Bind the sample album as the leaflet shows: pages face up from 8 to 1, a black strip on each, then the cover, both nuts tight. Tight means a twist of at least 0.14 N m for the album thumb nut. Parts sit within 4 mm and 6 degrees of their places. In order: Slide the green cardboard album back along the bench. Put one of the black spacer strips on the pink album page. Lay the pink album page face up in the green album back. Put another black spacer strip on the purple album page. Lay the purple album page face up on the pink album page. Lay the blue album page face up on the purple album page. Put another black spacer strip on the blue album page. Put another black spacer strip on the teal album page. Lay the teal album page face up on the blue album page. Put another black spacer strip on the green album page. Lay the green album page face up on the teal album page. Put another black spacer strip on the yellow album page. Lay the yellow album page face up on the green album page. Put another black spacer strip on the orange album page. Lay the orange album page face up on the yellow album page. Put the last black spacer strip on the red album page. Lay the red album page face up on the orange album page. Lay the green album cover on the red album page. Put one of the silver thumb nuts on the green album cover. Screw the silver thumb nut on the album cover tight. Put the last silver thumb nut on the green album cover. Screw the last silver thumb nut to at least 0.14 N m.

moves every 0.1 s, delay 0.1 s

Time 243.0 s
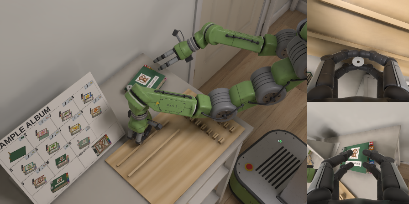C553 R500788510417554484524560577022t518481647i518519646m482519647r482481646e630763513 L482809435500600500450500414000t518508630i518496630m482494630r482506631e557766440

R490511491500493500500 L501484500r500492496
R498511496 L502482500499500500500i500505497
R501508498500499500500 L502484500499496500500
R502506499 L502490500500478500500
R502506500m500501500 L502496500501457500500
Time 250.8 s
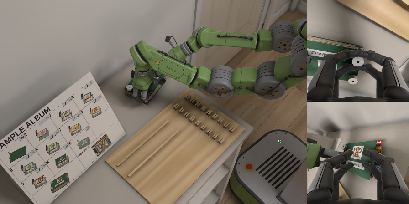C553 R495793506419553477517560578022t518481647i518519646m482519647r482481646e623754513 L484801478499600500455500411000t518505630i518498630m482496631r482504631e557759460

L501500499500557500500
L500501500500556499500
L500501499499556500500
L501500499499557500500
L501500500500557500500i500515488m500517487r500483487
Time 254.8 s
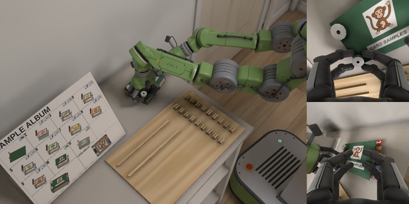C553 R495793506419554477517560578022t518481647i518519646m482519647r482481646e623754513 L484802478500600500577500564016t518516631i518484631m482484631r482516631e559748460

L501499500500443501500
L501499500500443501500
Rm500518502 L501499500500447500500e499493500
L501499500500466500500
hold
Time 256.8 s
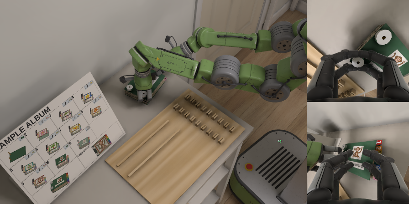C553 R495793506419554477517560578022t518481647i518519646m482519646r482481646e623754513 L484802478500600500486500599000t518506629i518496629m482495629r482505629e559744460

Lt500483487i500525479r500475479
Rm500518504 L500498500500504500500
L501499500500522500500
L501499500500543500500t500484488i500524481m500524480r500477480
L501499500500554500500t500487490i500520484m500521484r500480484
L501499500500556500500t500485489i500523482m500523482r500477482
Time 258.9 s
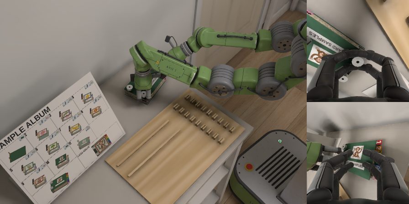C553 R495793506419554477517560578022t518481647i518519646m482519647r482481646e623754513 L484802478499600500495500400000t519504631i518496631m482496631r482504631e557757460

L500500500499557500500
Re500499500 L501500500500557500500e496507501
L501500500500557499500
Rm500517502 L500500499499557500500
L501500499499557500500
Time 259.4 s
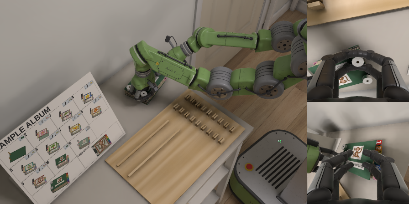C553 R495793506419554477517560578022t518481647i518519646m482519647r482481646e623753513 L484802478500600500408500461000t519504631i518496631m482496631r482504631e556761460

L501500500500556500500t500495496
L501500500500556500500
Rm500518503 L501500499500557500500
L501500500500553500500
L501500500500534500500t500499497i500504496m500504496r500495496
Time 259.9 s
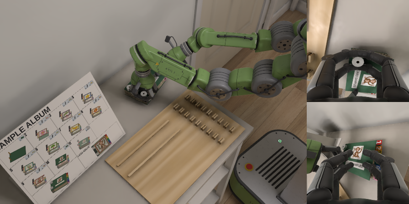C553 R495793506419554477517560578022t518481647i518519646m482519646r482481646e623753513 L484802478499600500412500548000t519504631i518496631m482496631r482505631e556762460

L501500500500514500500t500507499i500495498m500495498r500504498
Lt500511500i500489500m500489500r500511500
Rm500517504 Lt500511501i500488501m500488501r500511501
Lt500507501i500491502m500491502r500510502
Lt500502500m500496500r500504500
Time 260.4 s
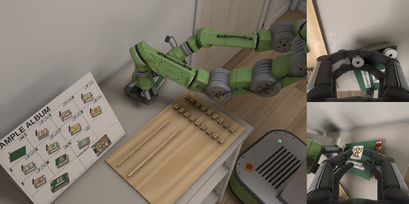C553 R495793506419554477517560578022t518481647i518519646m482519646r482481646e623753513 L484802478500600500431500573010t519514630i518488630m482488630r482513630e556762460

Li500499500m500499500r500501500
L501499500500496500500
L501499500500478500500
L501499500500457500500
L501499500500446500500
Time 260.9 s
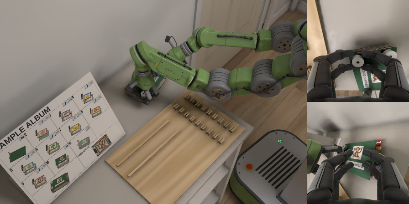C553 R495793506419554477517560578022t518481647i518519646m482519647r482481646e623753513 L484802478499600500423500564015t519516630i518484631m482484631r482516631e556762460

L501500500500444500500e500498500
L501499500500444500500
L501500500500444500500
L501499500500444500500
L501499500500444501500
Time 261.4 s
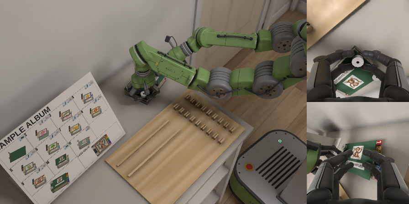C553 R495793506419554477517560578022t518481647i518519646m482519647r482481646e623754513 L484802478500600500407500462015t519516630i518484631m482484631r482516631e557760460

Re499499500 L501499500500445501500e500498500
L500499500500445500500
L500500500501444500500
L501500500501444500500
L502500500500444500500
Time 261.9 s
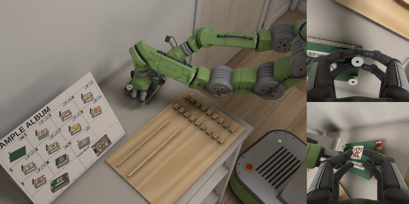C553 R495793506419554477517560578022t518481647i518519646m482519647r482481646e623754513 L484802478500600500472500404015t519516630i518484631m482484631r482516631e557758460

L501498500500444500500e501495500
L501499500500444500500
L500499500500444501500
L500499500500444501500
L501500500500445500500e501494500
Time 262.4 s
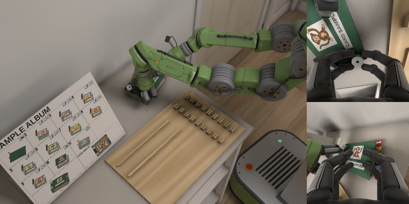C553 R495793506419554477517560578022t518481647i518519646m482519647r482481646e623754513 L484802478500600499565500424015t519516630i518484631m482484631r482516631e558755460

L501500500501444500500
L501499500501444500500
L501499500500444501500
L501499500500445500500e501494500
L501500500500445500500
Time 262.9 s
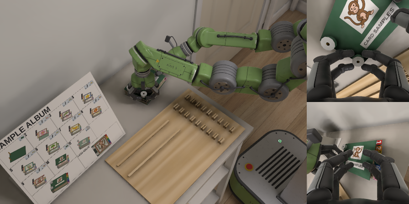C553 R495793506419554477517560578022t518481647i518519646m482519647r482481646e623754513 L484802478500600500599500514015t519516630i518484631m482484631r482516631e558751460

L501499500500444500500
L501500500500444501500
L501499500500444501500e501493500
L501499500500444500500
L501499500500448500500
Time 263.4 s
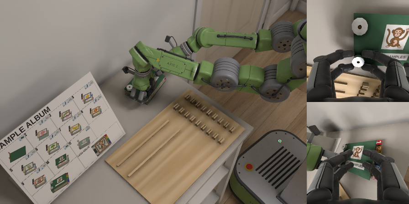C553 R495793506419554477517560578022t518481647i518519646m482519647r482481646e623753513 L484802478500600500533500594015t519516630i518484631m482484631r482516631e559746460

L500500500500466501500
L501500500
Rm500516503 L501499500500498500500
Lt500497500i500503500m500503500r500497500
Lt500495500i500505500m500505500r500495500
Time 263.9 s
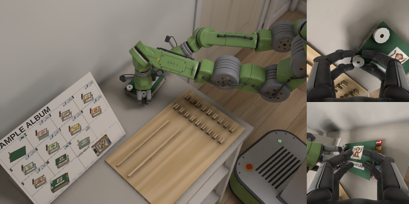C553 R495793506419554477517560578022t518481647i518519646m482519647r482481646e623753513 L484802478499600500493500600015t519516630i518484631m482484631r482516631e559744459

L501500500t500495500i500505500m500505500r500495500
Li500505500m500505500r500495500
Lt500497500i500505500m500505500r500495500
Lt500497500i500505500m500505500r500495500
Lt500496500i500505500m500505500r500495500
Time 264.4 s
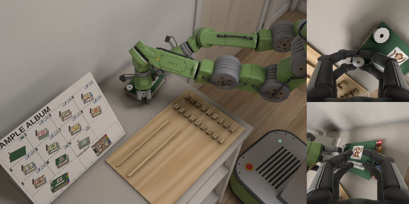C553 R495793506419554477517560578022t518481647i518519646m482519647r482481646e623753513 L484802478500600500494500600002t519510630i518491631m482491631r482510631e559744459

Lt500496500r500496500
Lt500498498i500505497m500506497r500494497
Lt500490492i500517488m500517488r500483488
Lt500486489i500522483m500522483r500478483
Lt500487491i500520485
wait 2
L501499500500522500500
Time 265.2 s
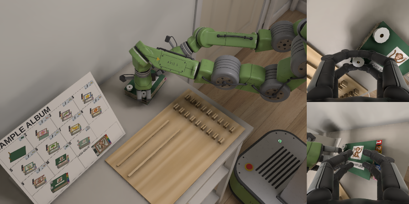C553 R495793506419554477517560578022t518481647i518519646m482519647r482481646e623753513 L484802478500600500494500600000t519506630i518495630m482495631r482506631e559744459

L501499500500544500500
L501499500500555500500t500487491i500520485m500521484r500479484
L501499500500556500500t500486489i500522482m500522481r500477481
Re499499500 L501500500500556500500t500487490i500520484m500520483r500479483e497511501
L501500500500556500500t500489492i500516488m500516487r500483487
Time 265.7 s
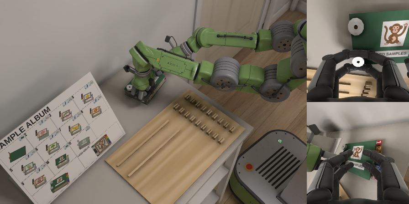C553 R495793506419554477517560578022t518481647i518519646m482519647r482481646e623753513 L484802478499600500574501567000t519505630i518497630m482497631r482504631e559748460

L501500500500556500500
L501500500499556500500t500490493i500515489m500516488r500483488
L501500500499556500500i500514489m500515489r500484489
L501500500500556499500t500491493i500514490m500514489r500485489
Re499499500 L501500499500556499500t500492494i500512491m500512490r500487490e496510500
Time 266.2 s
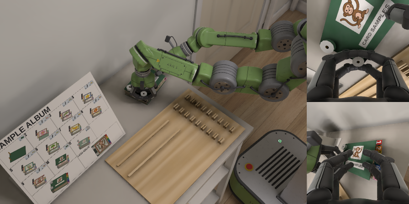C553 R495793506419554477517560578022t518481647i518519646m482519647r482481646e623753513 L484802478499600500599501484000t519504630i518497630m482497631r482504631e559751460

L501500499500556500500
L501500499500556500500m500513490r500486490
L501500499499556500500i500513491
L501500499499555500500
L501500499500556500500i500512491
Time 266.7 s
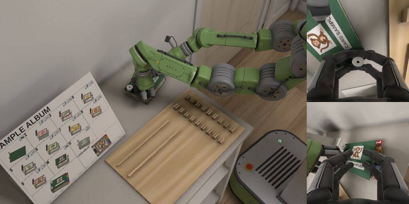C553 R495793506419554477517560578022t518481647i518519646m482519647r482481646e623753513 L484802478499600499531500405000t519504630i518497630m482497631r482504631e558756460

L501500499500556500500
L501500499500556500500
L501500499499556500500
L500500499499556500500
L500500499500555500500
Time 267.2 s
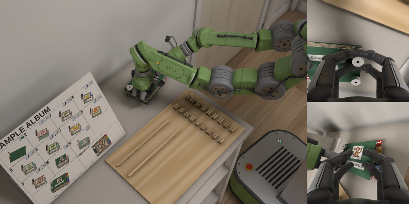C553 R495793506419554477517560578022t518481647i518519646m482519647r482481646e623753513 L484802478499600499437499422000t519504630i518497630m482497631r482504631e557759460

L501500499500556499500
L501500499500556500500
L500500499499556500500
L500500499500555500500
L501500500500556500500
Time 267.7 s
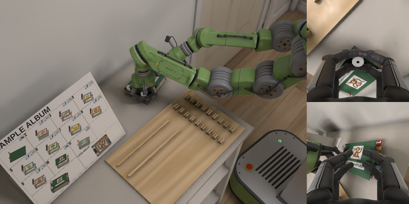C553 R495793506419554477517560578022t518481647i518519646m482519647r482481646e623753513 L484802478500600499400500501000t519504630i518497630m482497631r482504631e557760460

L500500499500556500500
L500500500499552500500r500487490
L501500500500533500500t500497496i500506494m500507493r500492493
L501500500500514500500t500505499i500496498m500496497r500503497
Lt500511500i500488500m500488499r500511499
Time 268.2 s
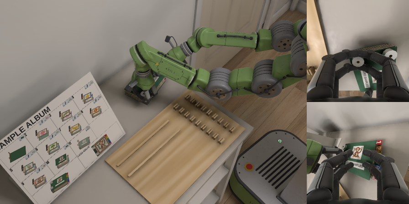C553 R495793506419554477517560578022t518481647i518519646m482519647r482481646e623753513 L484802478500600500431500572000t519505629i518497629m482496630r482504630e556762460

L500499500t500511502i500487502m500488501r500512501
Li500489502m500490502r500510502
Li500496501
Lr500501500
L501498500t500501500i500499500m500498500r500501500
L501493500t500507500i500493500m500493500r500506500
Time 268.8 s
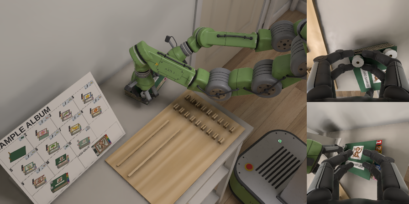C553 R495793506419554477517560578022t518481647i518519646m482519647r482481646e623753513 L484802478500600500431500572016t519516631i518484631m482484630r482516631e556762460

Re499499500 L501488500500496500500t500509500i500492500m500492500r500508500e496498501
L501490500500478500500r500507500
L501495500500458500500
L501499500500447500500
L501500500500445500500
